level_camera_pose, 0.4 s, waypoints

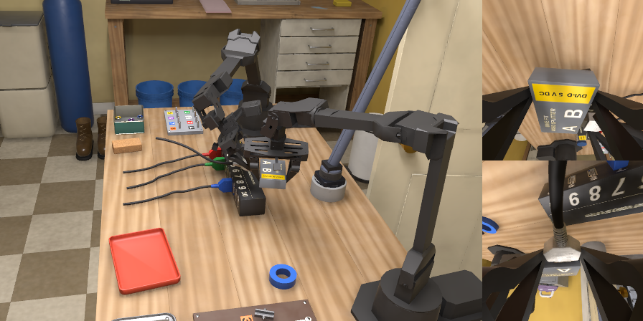R 58 655 1109, 61 78 -13, 7 11 99, 39. L 113 649 1035, 2 97 25, -100 0 5, 65. Camera 800, 3 51 86, 100 -5 0
R515664527561578487507511599039 L528662509502597525400500505065

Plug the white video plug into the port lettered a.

R515664527561578487507511599034 L528662509501597525400500505060
